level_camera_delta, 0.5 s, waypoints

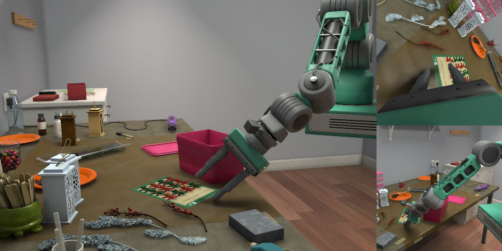R 47 318 864, -74 68 0, -59 -64 49, 56. Camera 1109, 0 19 98, 100 1 0

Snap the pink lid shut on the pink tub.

R478437545492503497518
